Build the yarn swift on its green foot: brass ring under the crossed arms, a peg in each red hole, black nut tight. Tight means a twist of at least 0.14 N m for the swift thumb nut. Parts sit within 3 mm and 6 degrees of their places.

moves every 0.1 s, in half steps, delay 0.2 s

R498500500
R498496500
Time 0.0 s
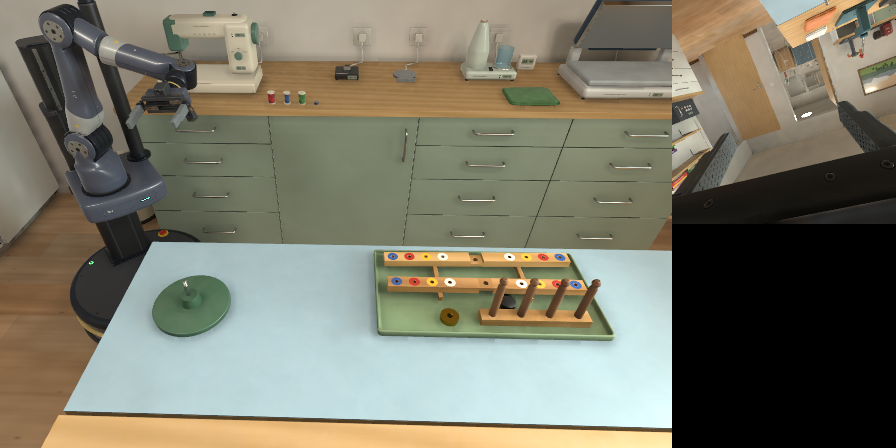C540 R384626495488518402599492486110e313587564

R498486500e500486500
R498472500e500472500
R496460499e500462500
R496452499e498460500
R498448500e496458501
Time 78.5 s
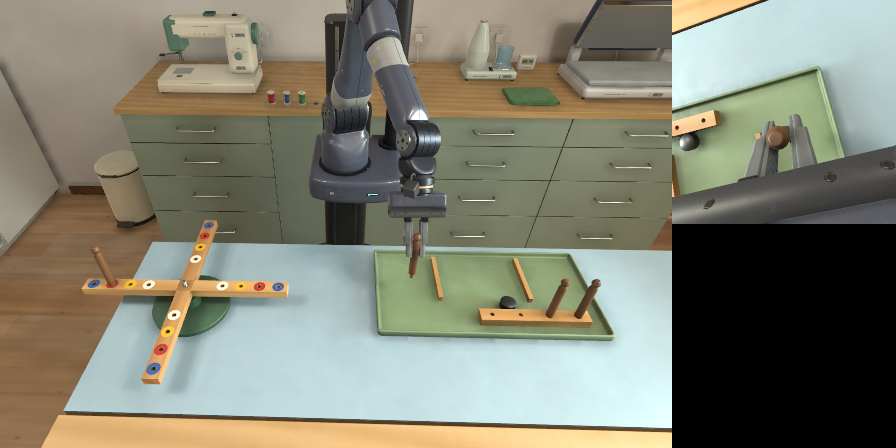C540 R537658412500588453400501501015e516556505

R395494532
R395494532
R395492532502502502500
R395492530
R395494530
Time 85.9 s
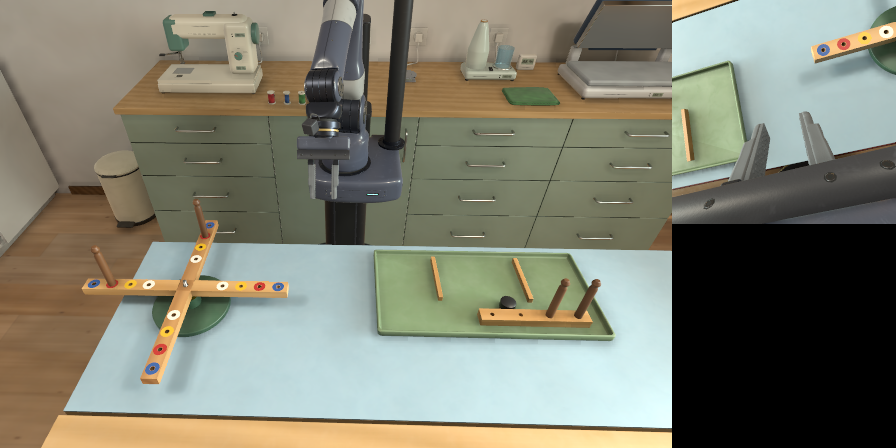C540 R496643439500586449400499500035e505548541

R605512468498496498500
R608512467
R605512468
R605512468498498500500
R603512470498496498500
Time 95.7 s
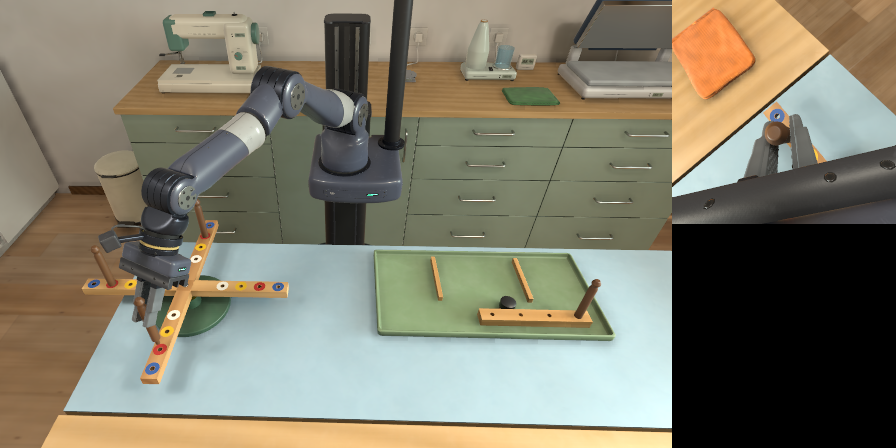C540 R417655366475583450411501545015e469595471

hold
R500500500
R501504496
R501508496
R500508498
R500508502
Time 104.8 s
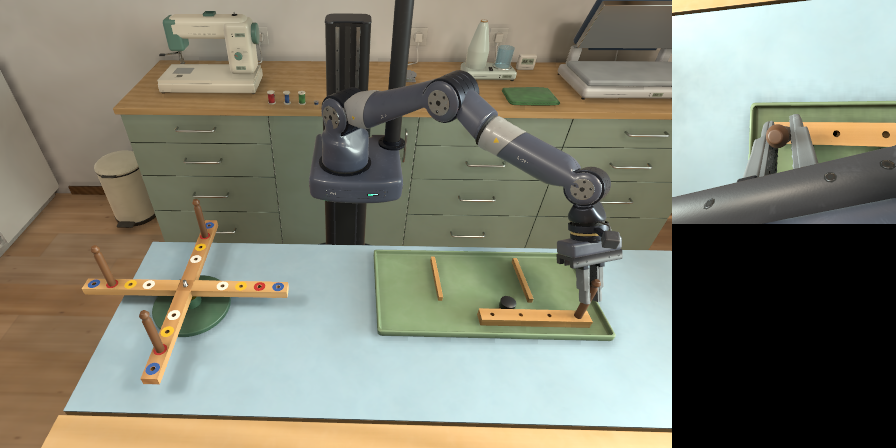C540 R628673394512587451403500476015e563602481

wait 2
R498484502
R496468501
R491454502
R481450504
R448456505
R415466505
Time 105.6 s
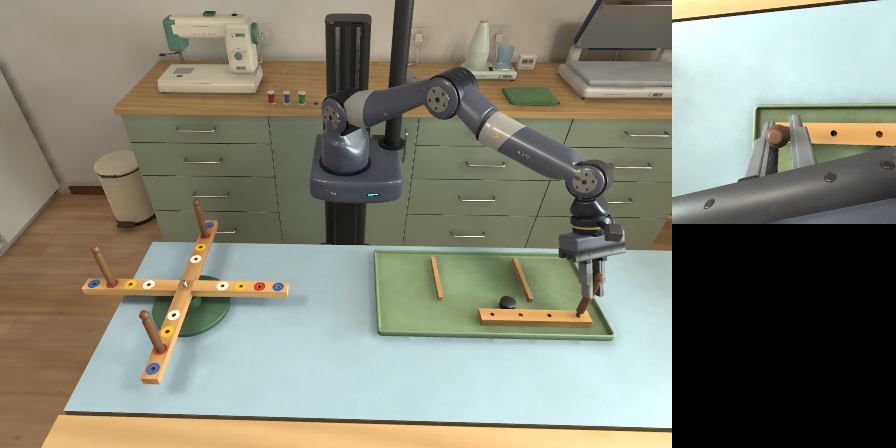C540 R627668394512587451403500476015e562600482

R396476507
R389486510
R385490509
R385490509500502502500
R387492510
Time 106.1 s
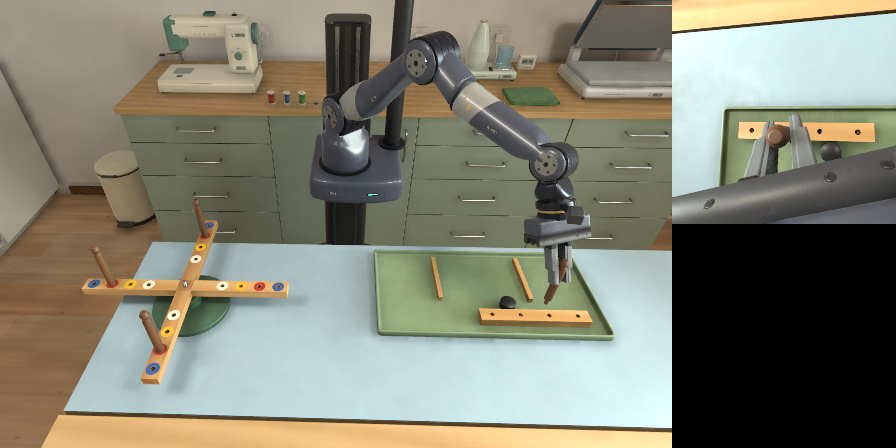C540 R605660396513586451403501476015e548580486

R387492510
R385492509
R385490509
R387492510500502500500
R385492509
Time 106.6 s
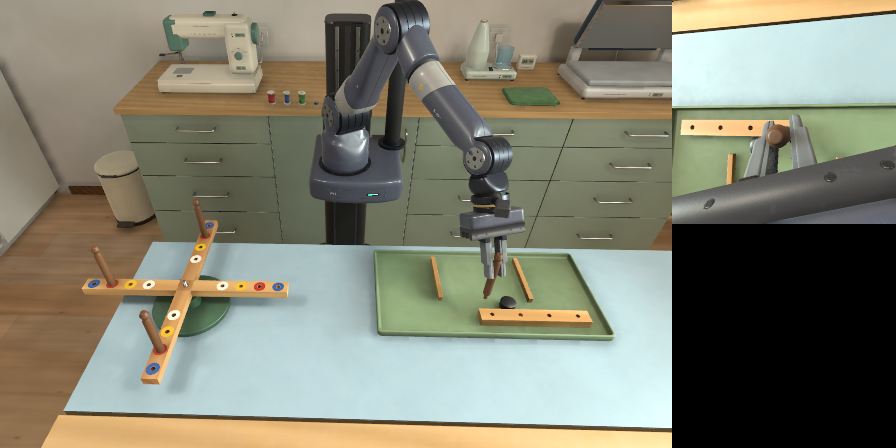C540 R574658398512586451403500477015e531567492

R386492507
R385490509502502502500
R385492509
R387492510500502500500
R385492509500502500500
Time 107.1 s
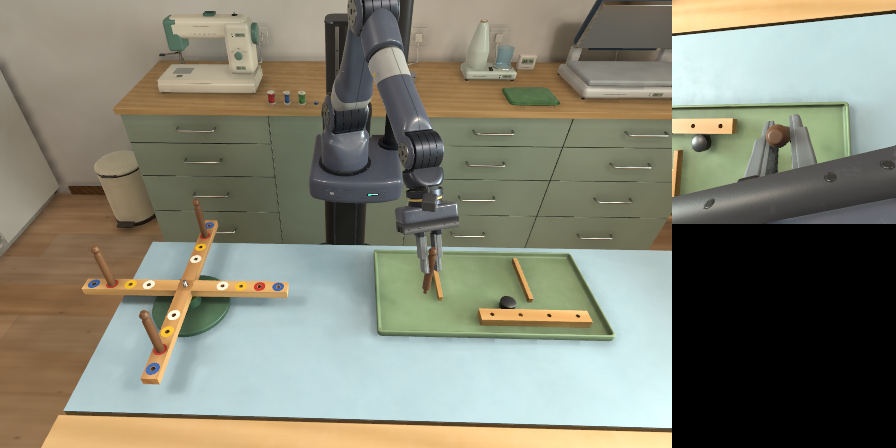C540 R541656400511586451403500478015e515559498

R385492509500502502500
R386492507
R387492510
R387492510500502500500
R387492510
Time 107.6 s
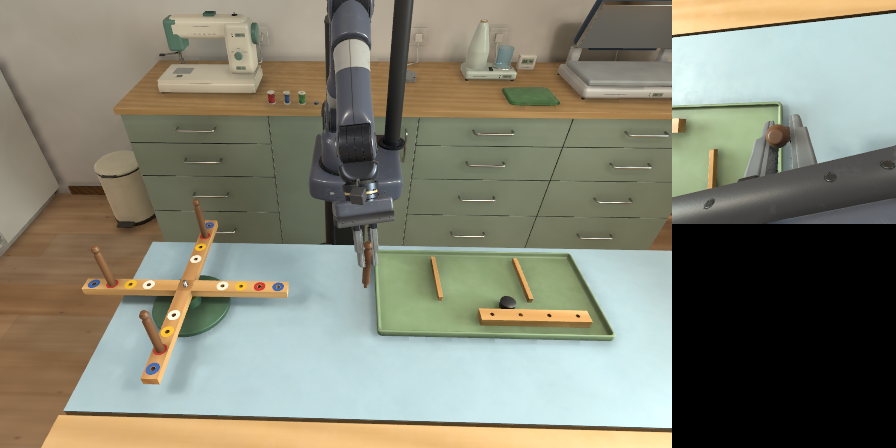C540 R510654401511586451402500479015e503557502

R387492510502502502500
R385494509
R390494508
R392498508500502500500
R406504508
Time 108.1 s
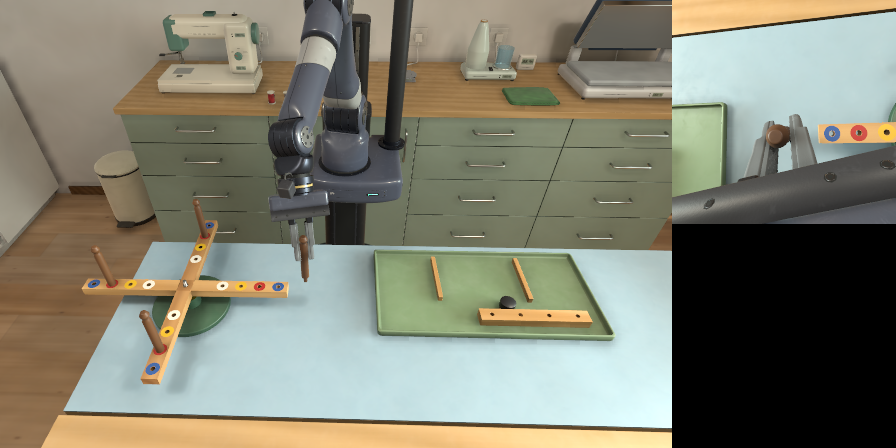C540 R482652403510586451402500479015e494558502

R429510507
R458512505
R483510502
R496506501
hold
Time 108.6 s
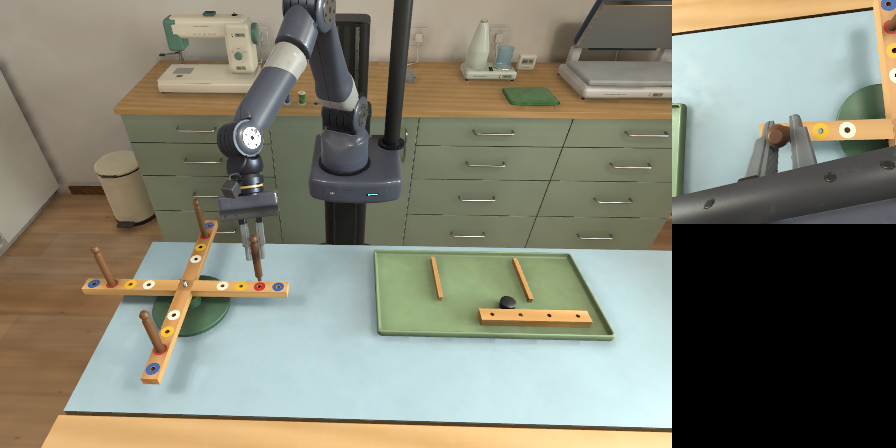C540 R459654405510586451402501480015e484561499

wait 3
R502498502
R503500503
hold
hold
R500498500
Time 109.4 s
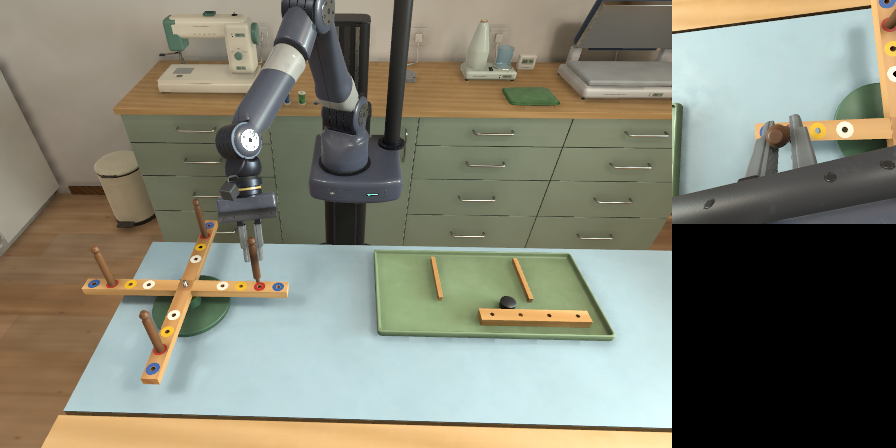C540 R460655405510586451402500480015e485561499

hold
hold
R502502500
R502506498
R502510498
R500510500
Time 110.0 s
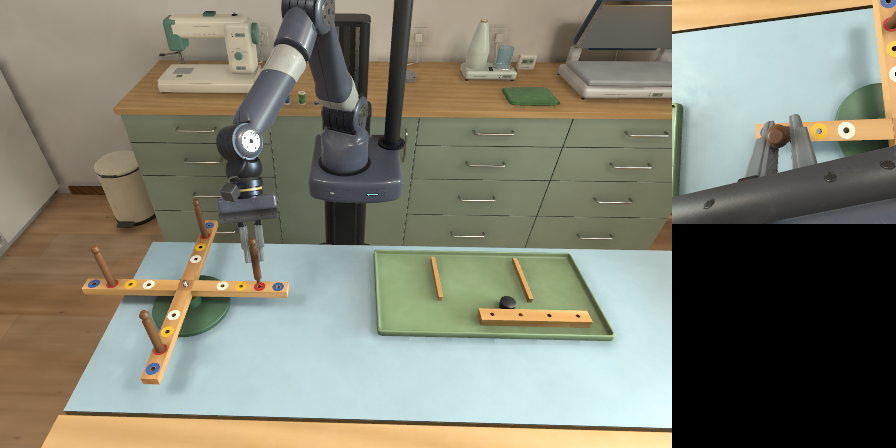C540 R460656404510586451402500480015e484561499

R500510502
R499510504
R500510502
R500510502
R500510502
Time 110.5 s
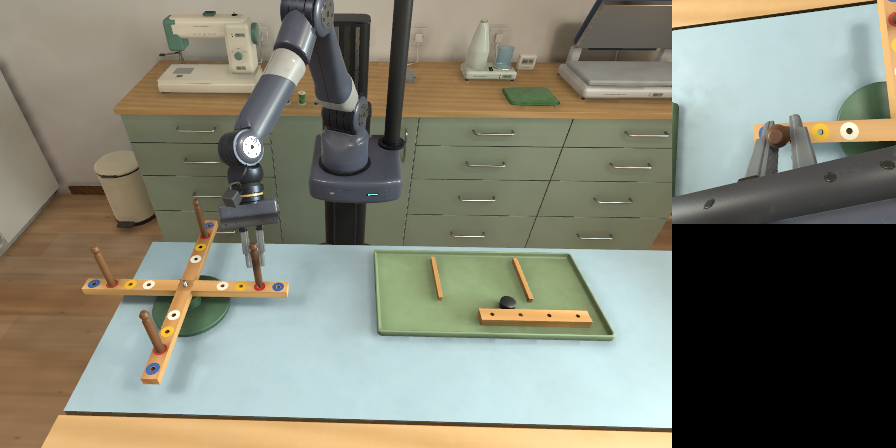C540 R460659404510586451402500480015e484562498

R500510502
R500510502
R502506502
R502502502
hold
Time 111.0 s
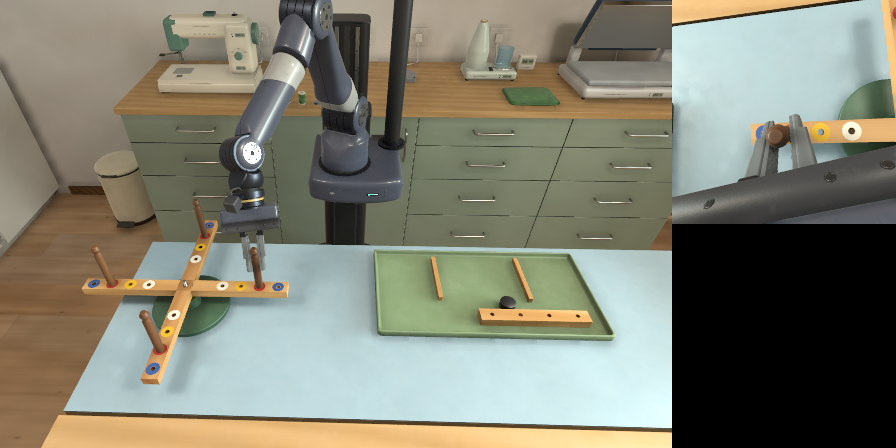C540 R460662404510586451402500480015e483563497

hold
R500500500500500500520
hold
hold
R500498502
hold
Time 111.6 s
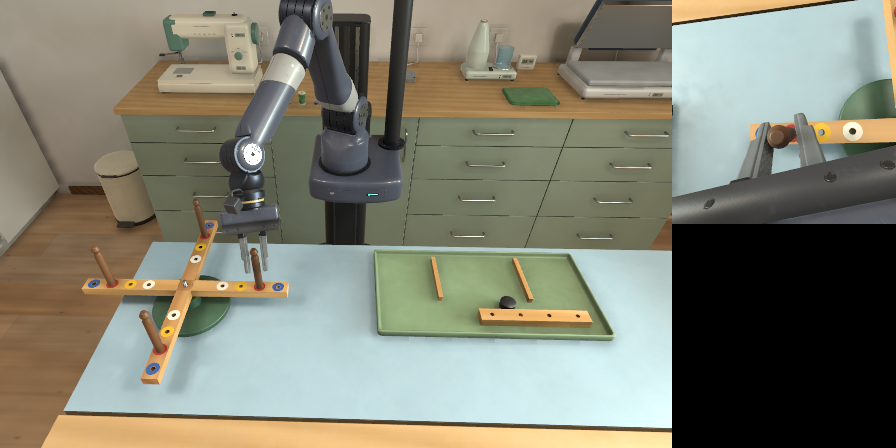C540 R460662404510586451402500480033e483563496

hold
R499494504
R499480512
R497462522
R496440536
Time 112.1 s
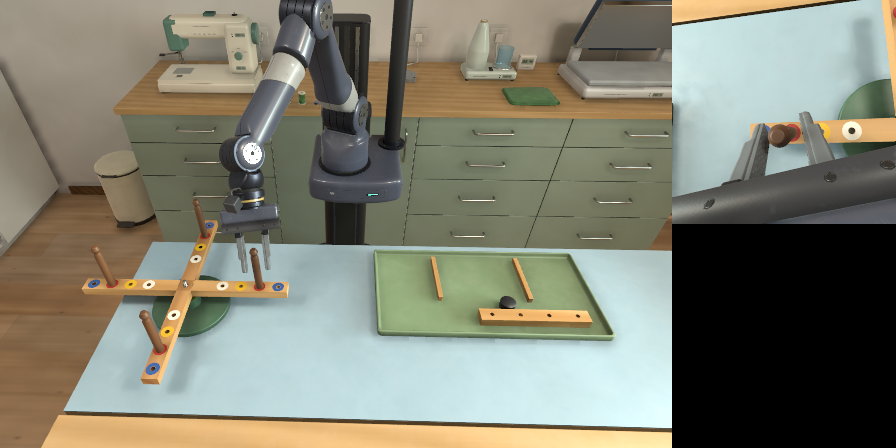C540 R460661405510586451402500480035e483563496

R500428545502502500505
R513428544504502501500
R524434540504502501500
R538446533506504501500
R550462525506506499500
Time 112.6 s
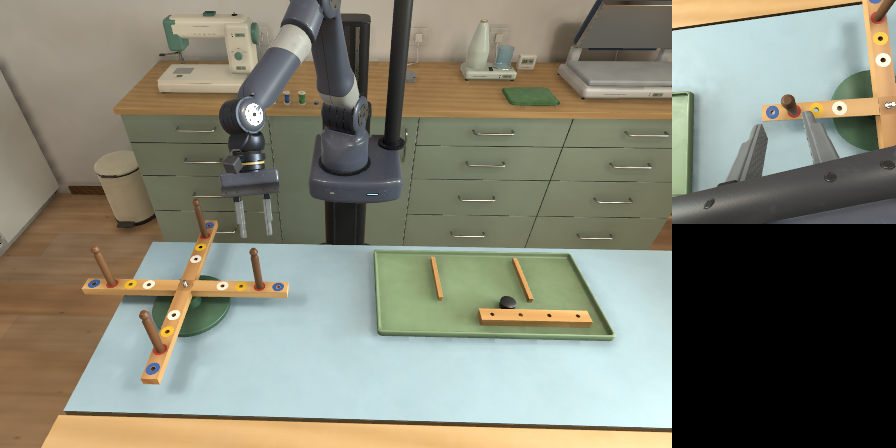C540 R462643415509587452402500482040e490554512

R564476516508506500500
R574488510508506500500
R587498505510506500500
R592510500510506500500
R600518494510508500500
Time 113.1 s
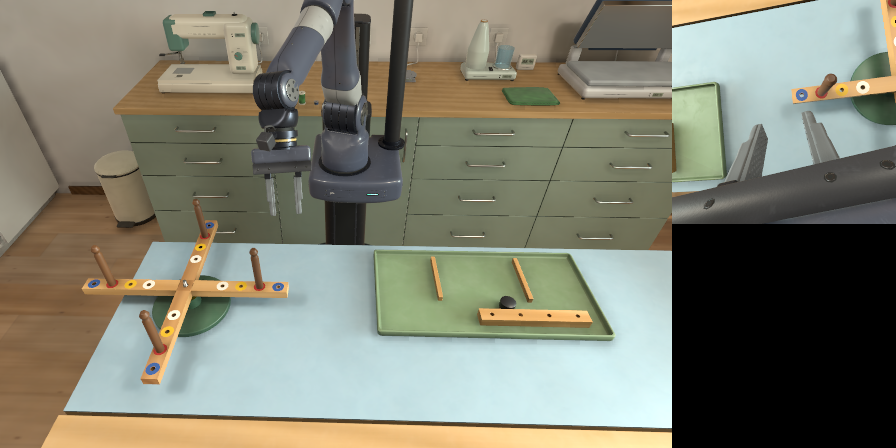C540 R478637420506590458401500487040e497551519

R600526492510508500500
R601530488512508501500
R602534486513508499500
R600534485511508498500
R601536488511508498500
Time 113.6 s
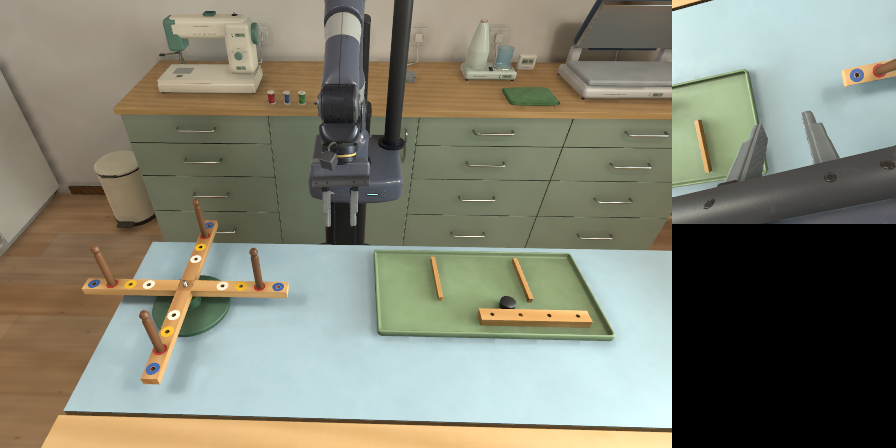C540 R505644418501595468400499495040e504552514

R599534487513508499500
R602534486513508499500
R599534487511508498500
R601536488511508498500
R599534487511508498500
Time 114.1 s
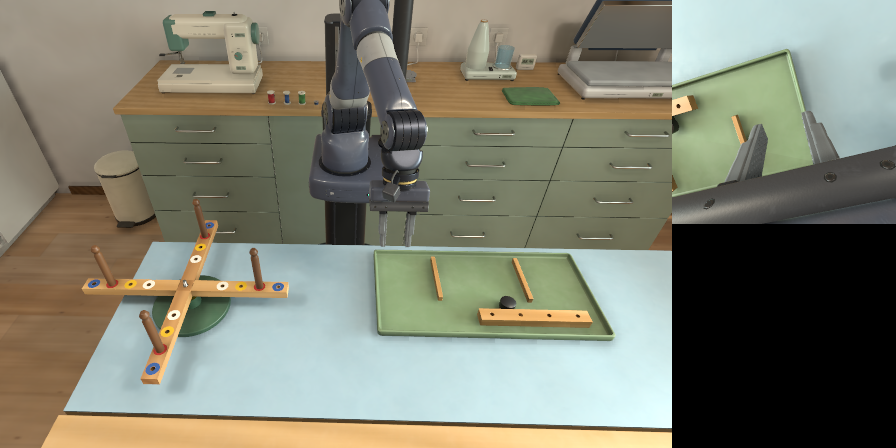C540 R536654413499598480400500504040e516559499

R599534487511510496500
R601534488511510496500
R597532487511508496500
R597532487511508496500
R599534487511508496500
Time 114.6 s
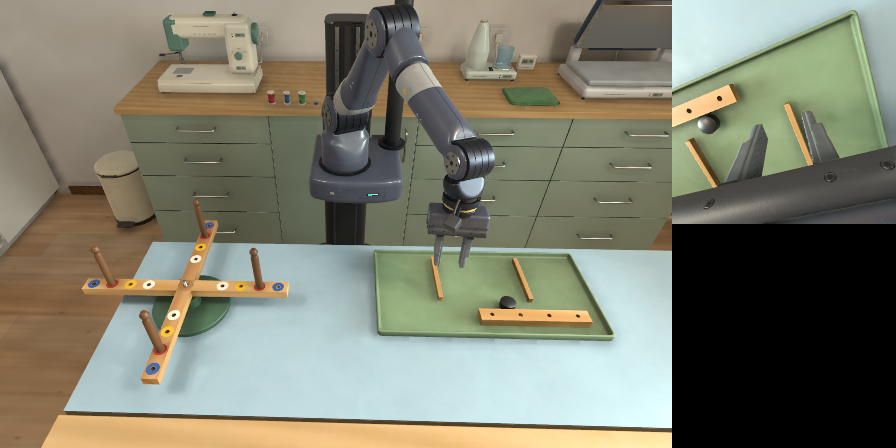C540 R561663410498599490401500512040e528569488

R597536487511506498500
R593540488509506498500
R578544491
R557544492500502498500
R532534495
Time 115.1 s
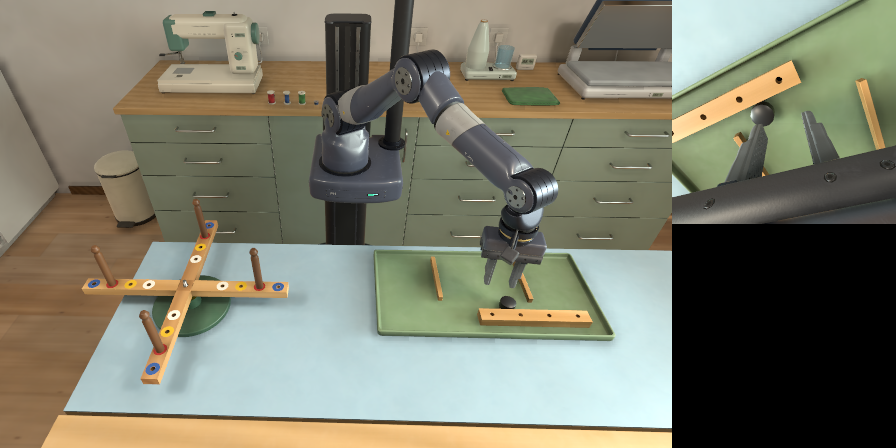C540 R589675406499600500402499519040e546592475

R511522498500500498500
hold
R498500502
hold
hold
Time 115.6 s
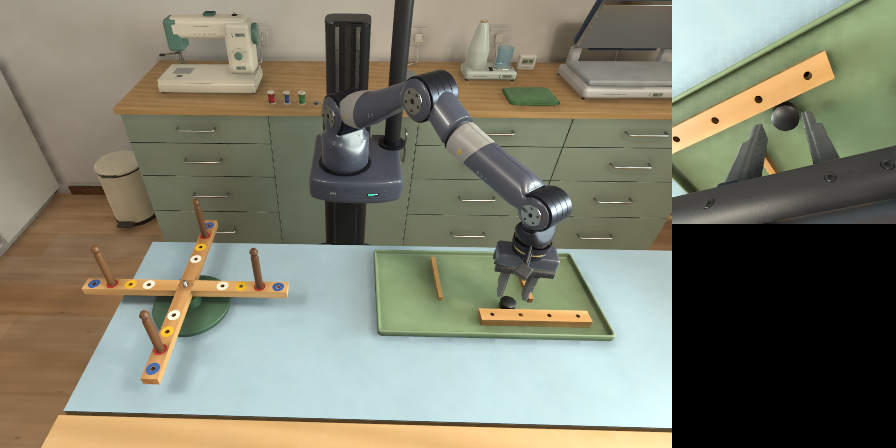C540 R594681405500600500402500519040e549598473

hold
hold
R497498503
R495498503
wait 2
R500500502
R499514504
R501530506500498500500
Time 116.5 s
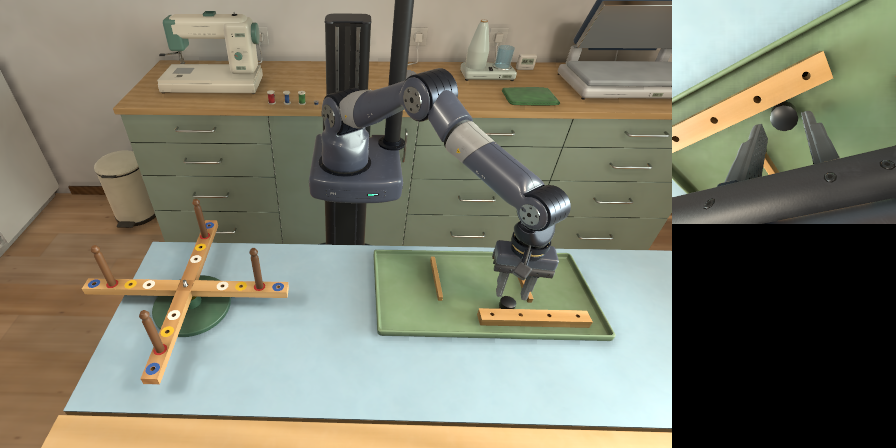C540 R593681405500600500402500519040e549597473

R501540506
R499538504500498500500
R497528503
R498516502
R500506502
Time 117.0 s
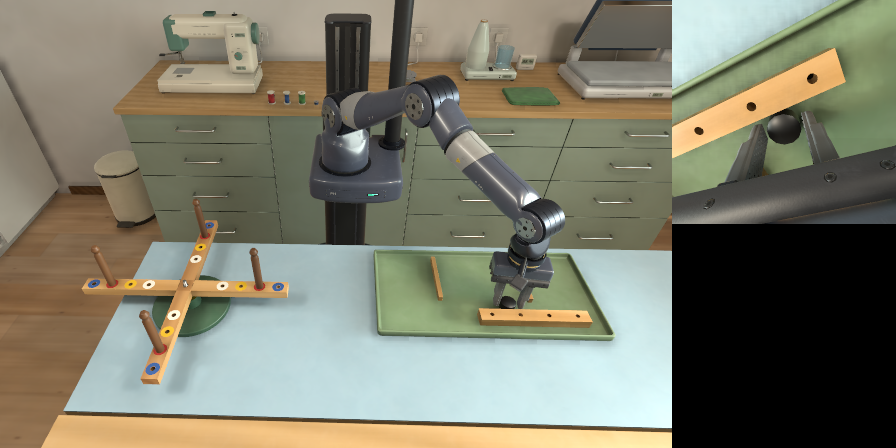C540 R594690406500600501402500517040e550601472

hold
hold
R498498502500500500460
hold
hold
hold
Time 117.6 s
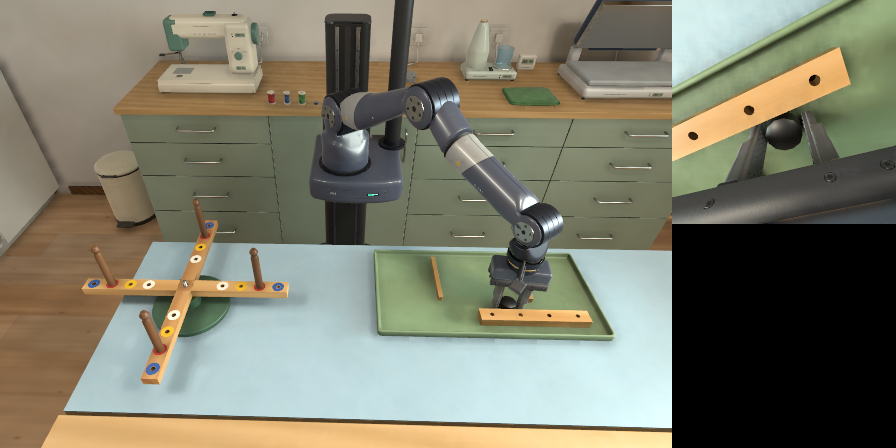C540 R594691406500600500402500518036e550602472

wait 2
R493480503
R485462503
R456448503498496500500
R423450503500490500500
R403452503500484500500
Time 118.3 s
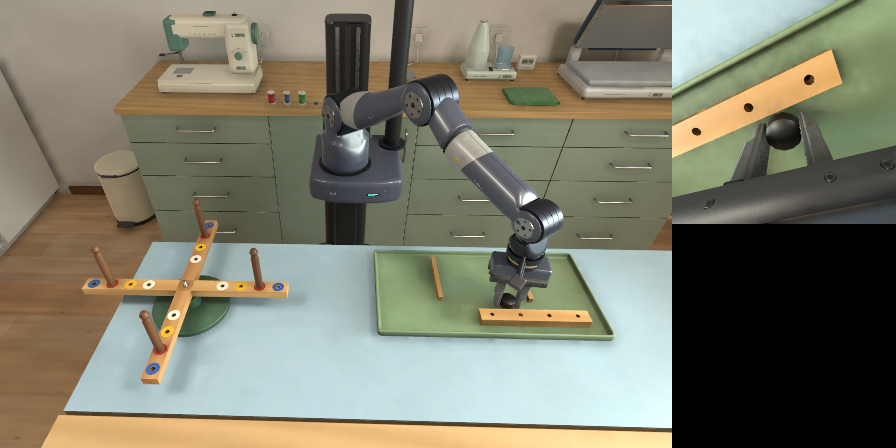C540 R591686406500600500401500517033e547596473

R397460502500480500500
R395462503500474502500
R393462503500468502500
R395462503502466502500
R394464505502468502500
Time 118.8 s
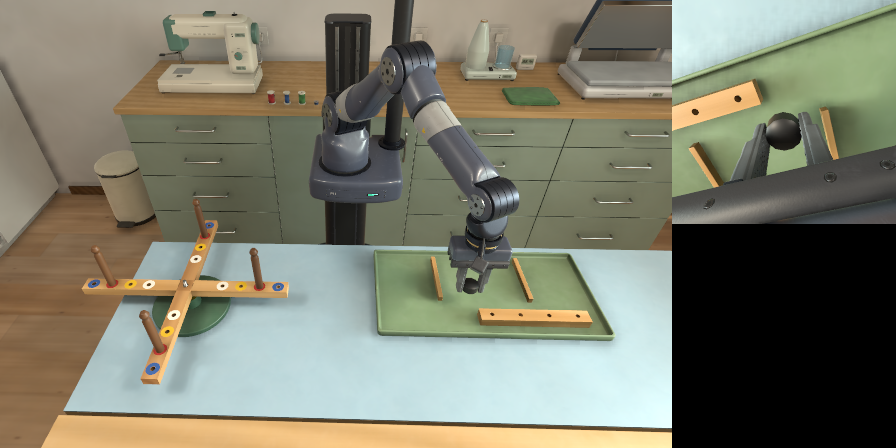C540 R568676406501600500400501501033e534582476

R392464505500468502500
R393464503500466502500
R393464503500466502500
R392464505502466500500
R395464503502466500500
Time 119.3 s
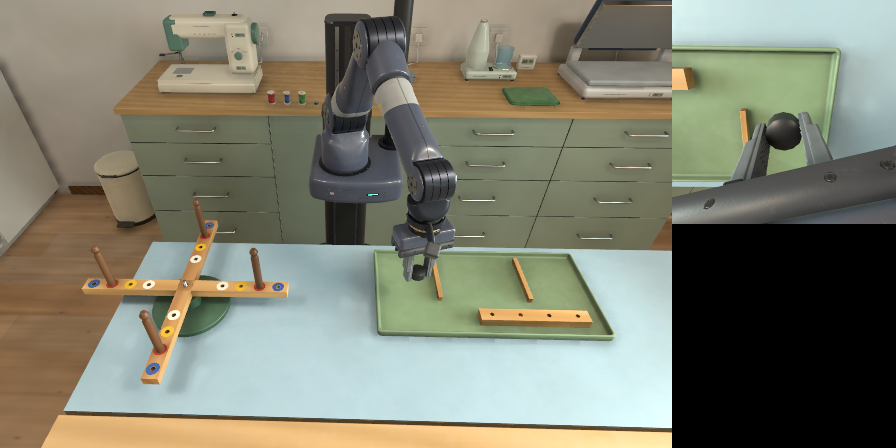C540 R539666406500600500405500469033e520572481

R393464503500466502500
R390462504500466502500
R394464505500466502500
R393464503500466502500
R393464503500466502500
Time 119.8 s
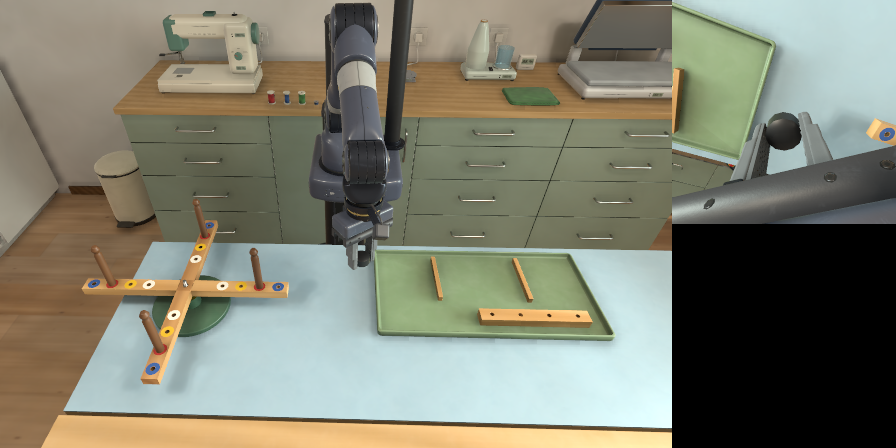C540 R507656407500600500422500438033e504567486

R395464503500466502500
R395464503500466502500
R394464505502466502500
R392466505502466500500
R393472503500466500500
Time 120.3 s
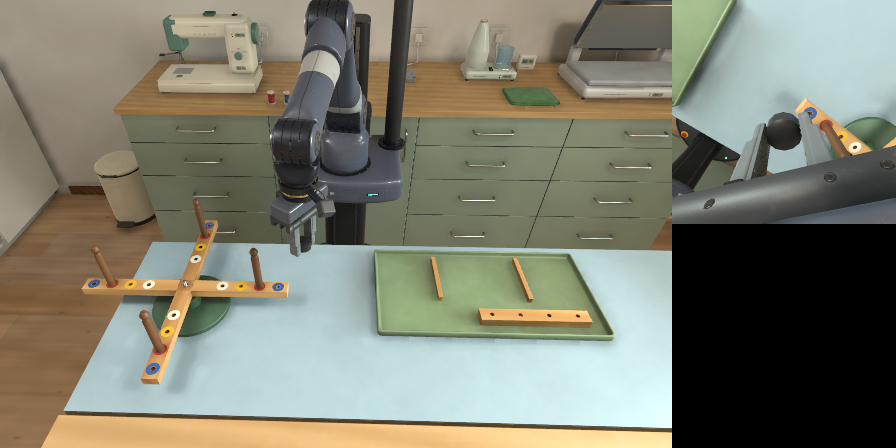C540 R481647407500600500443500418033e495566488

R395476503500466502500
R401484504500468502500
R405492503500470502500
R409502504500472502500
R413510503502474502500
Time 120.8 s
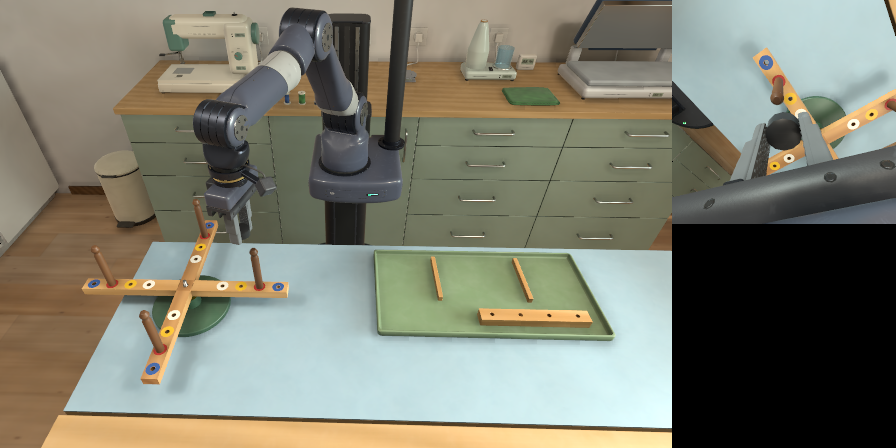C540 R449640407500600500475500403033e480572485

R421520503502474500500
R430532503500476500500
R440544503498480502500
R450554503500482502500
R463566502500484500500
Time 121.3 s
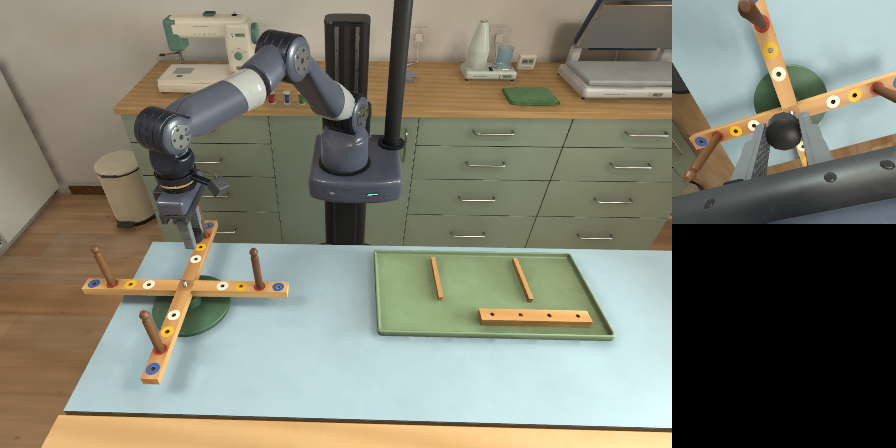C540 R428646407500600500499500400033e468582480

R473572502500488500500
R483570502500492502500
R491564502
R496540501
R500520502
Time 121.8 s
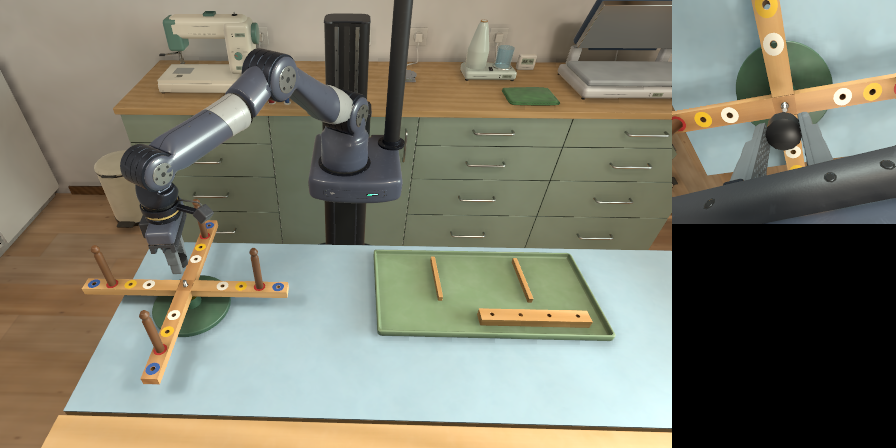C540 R420663407500600501511501401033e464589478

R502506502
hold
hold
hold
hold
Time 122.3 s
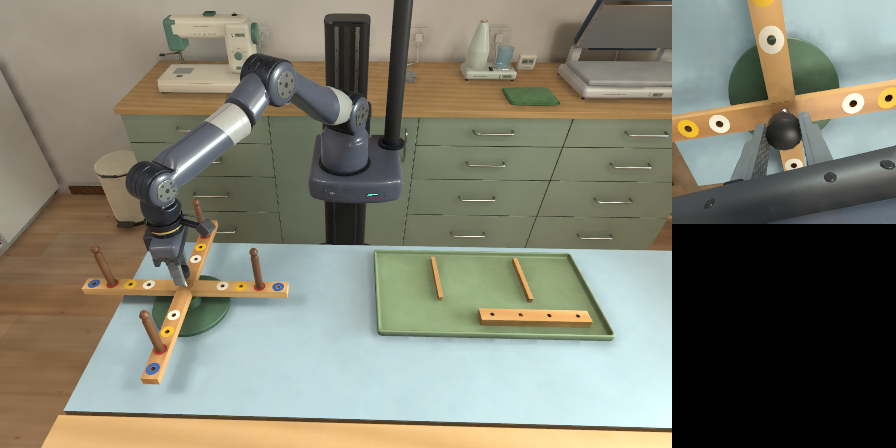C540 R419669407500600500511500401033e463590477

hold
R502498502
R503498503
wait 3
R500500500
R500502500
R500506500
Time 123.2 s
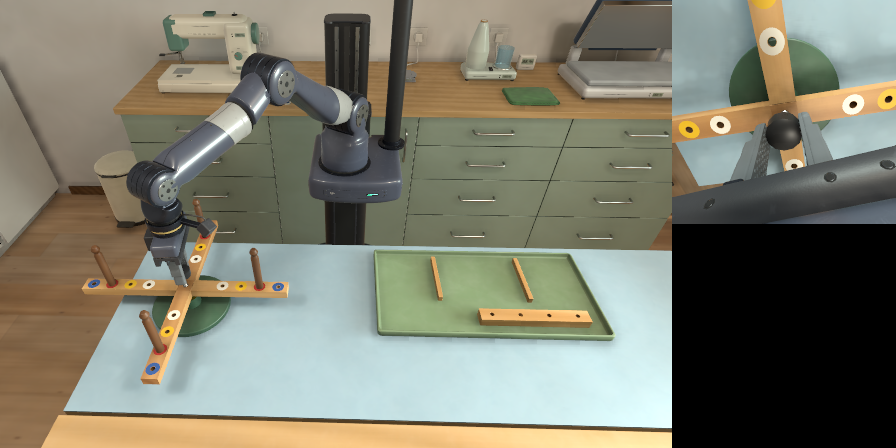C540 R419669407500600500511500401033e463590477

R500508502
R500508502
R502508502
R502510502
R502510502
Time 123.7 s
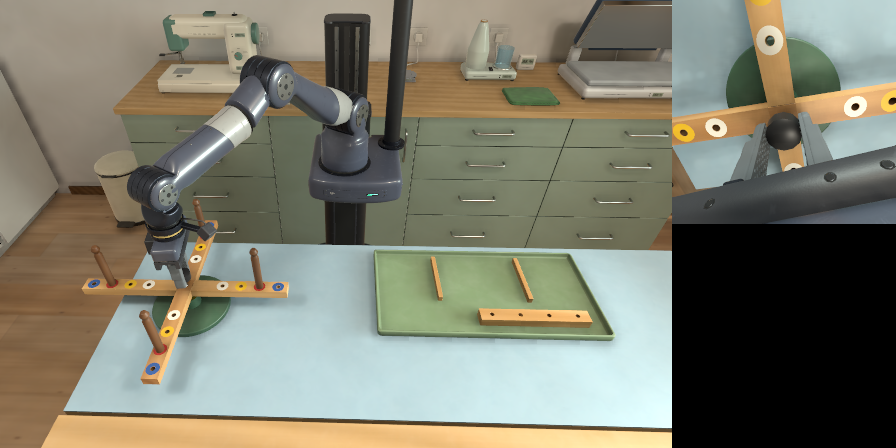C540 R419672407500600500511500401033e463591476

R500508502
hold
R502498502
hold
hold
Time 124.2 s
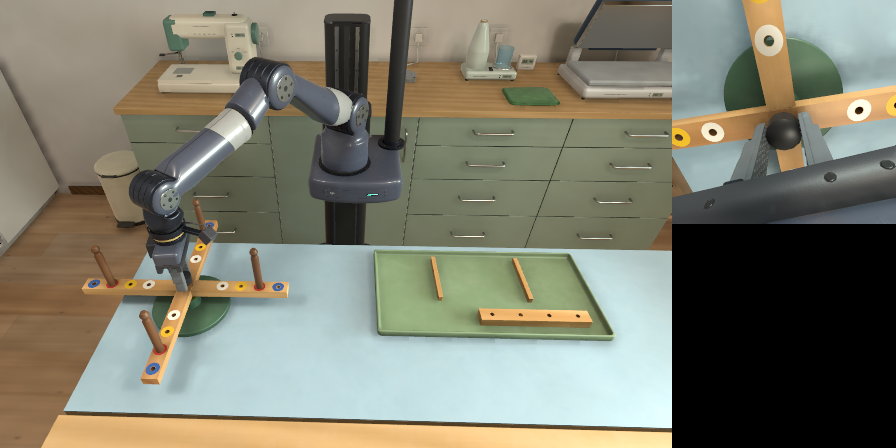C540 R419674407500600501511501401033e463592476

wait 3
R502498502498542500500
R502498502498588500500
R502498502498604500500
R502498502496604499500
R502498500496604499500
R500498500496606499500
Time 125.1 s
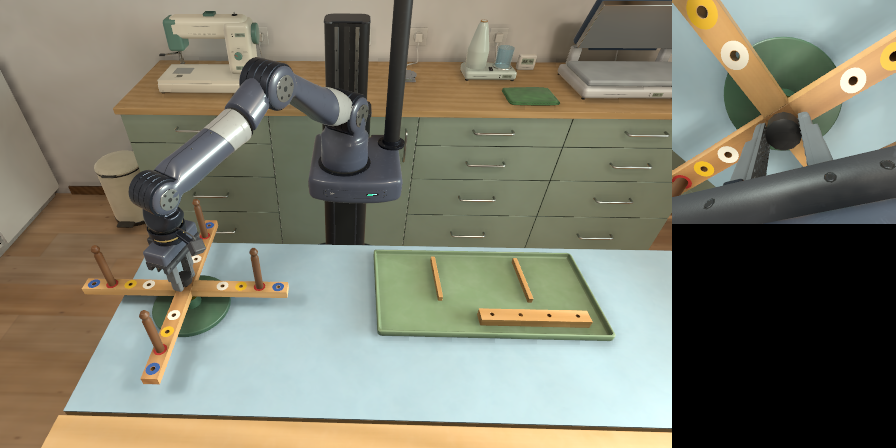C540 R419674407500600501460501408033e463592476

R500498500496604499500
R500498500496602501500
R500498500498606502500
R500498500498604500500
R500498500498606500500
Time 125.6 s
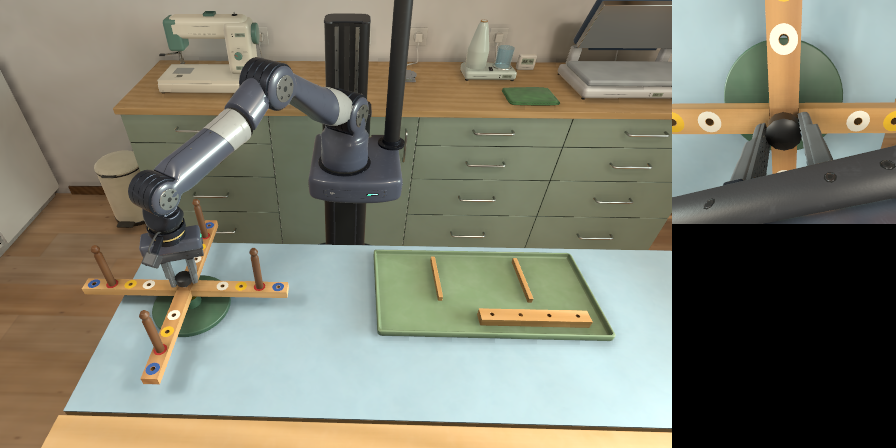C540 R419674407500600501401501483033e462592476

R500498500498604502500
R500498500498604502500
R500498502496602499500
R500498502496604499500
R500498502498606500500
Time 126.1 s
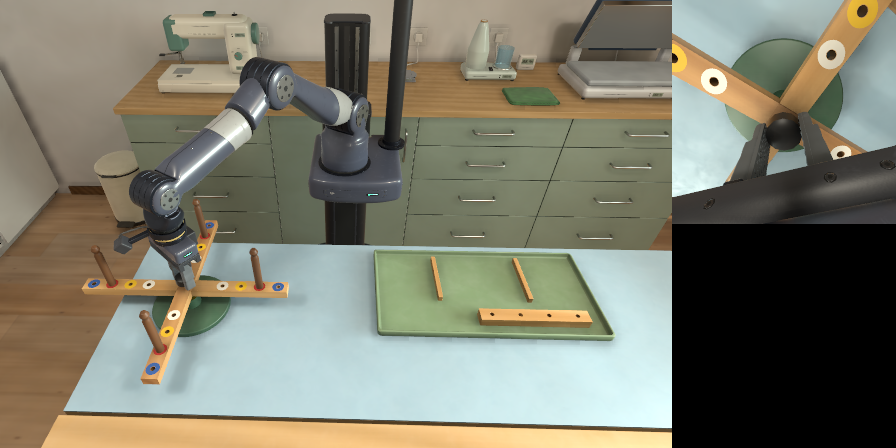C540 R420674407500600501432500574033e463592476

R500498502496604499500
R500498502496604499500
R500498502496602499500
R500498502496606501500
R500498502496604501500
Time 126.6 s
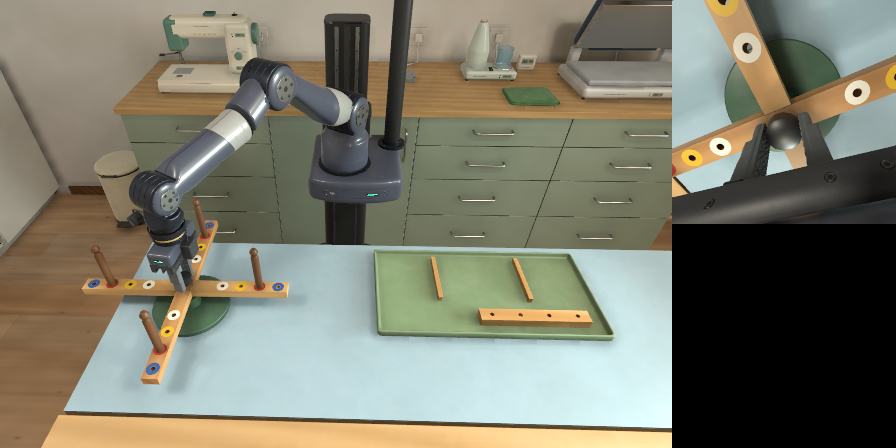C540 R420674407500600501524499597033e463592476

R500498502496604501500
R500498502496604501500
R500498502498604502500
R500498502498606502500
R499498504498596502500
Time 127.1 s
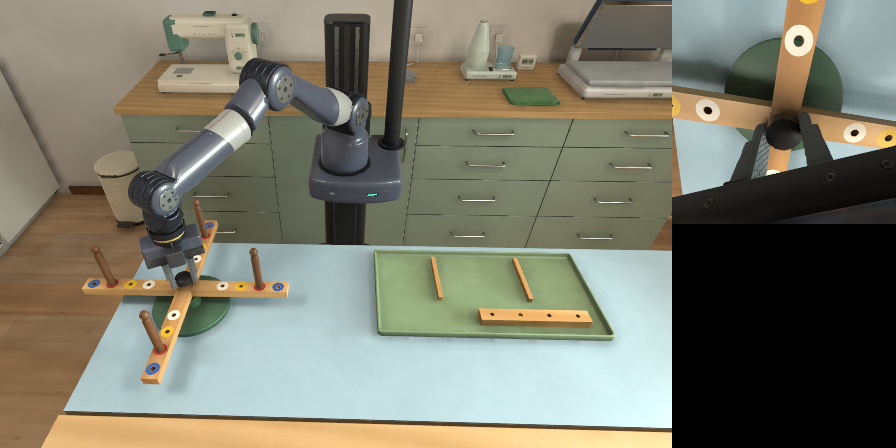C540 R419674407501600500594499533033e462592476

R499498504498560502500
R499498504500522502500
hold
hold
R500498502500498500510
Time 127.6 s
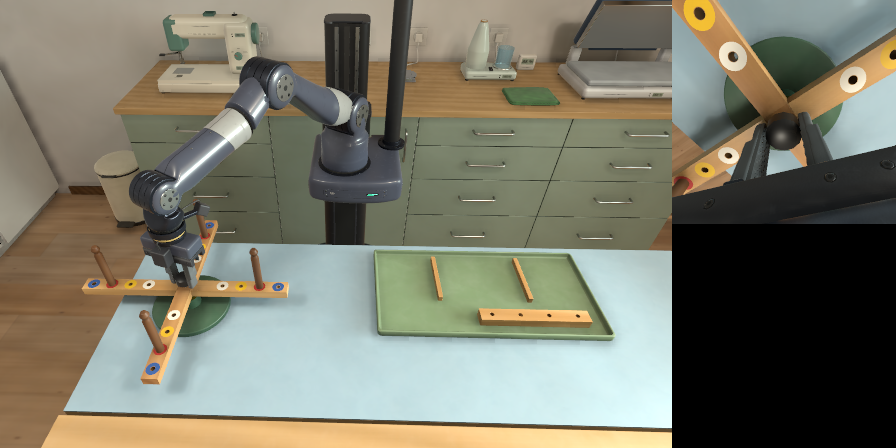C540 R419674407500600500594500467033e463592476

R500498502500498500509
hold
hold
R502498502500492500500
R502498502502456500500
